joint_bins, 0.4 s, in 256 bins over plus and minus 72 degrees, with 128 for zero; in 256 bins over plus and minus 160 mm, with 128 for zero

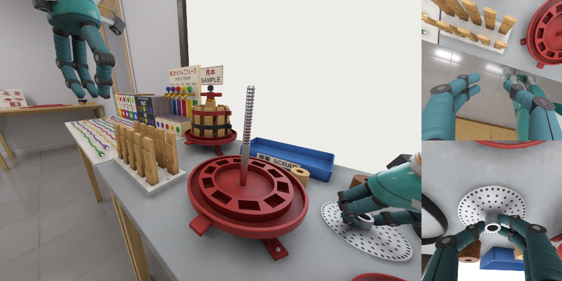R joints 68 51 -68 109 50 -73 -25, 504 -129 24, 41 8 -91, -18 98 0, 18, tips 0 -18 144, 12 18 145, -12 16 145. L joints -5 127 20 118 -56 76 -57, 337 354 254, 0 0 -100, 0 -100 0, 40, tips 0 29 145, 12 -28 146, -12 -28 146. Torso joints 478. Base. Head 27 20. Camera 191 42 253, 84 43 -34, 45 -89 0

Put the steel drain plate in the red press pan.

128 128 128 128 128 128 128 6 128 129 128 128 128 128 128 128 128 128 128 128 128 128 128 128 81 128 128 128 128 128 128 128 128 128 128 128 128 128 128 128
